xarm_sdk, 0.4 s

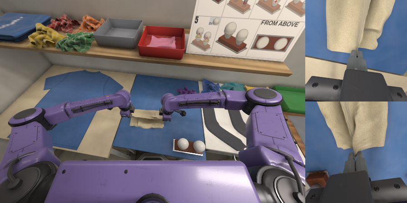R 389 -85 58, 0 0 -100, 100 -10 0, 6. L 412 157 59, 0 0 -100, -100 9 0, 2. Base. Head 0 57. Camera 120 0 695, 54 0 -84, 0 -100 0
right.set_servo_cartesian([389.3, -85.3, 58.3, 180.0, 0.2, 84.5])
right.set_gripper_position(58)
left.set_servo_cartesian([412.3, 157.1, 59.0, -179.9, 0.0, -95.2])
left.set_gripper_position(16)
base.move(0.0, 0.0, 0.0)
head.move(0.0, 57.4)

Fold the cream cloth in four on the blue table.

right.set_servo_cartesian([366.3, -81.9, 33.5, 180.0, 0.2, 85.5])
right.set_gripper_position(3)
left.set_servo_cartesian([385.2, 160.6, 33.6, -180.1, -0.1, -94.5])
left.set_gripper_position(34)
head.move(0.1, 57.4)
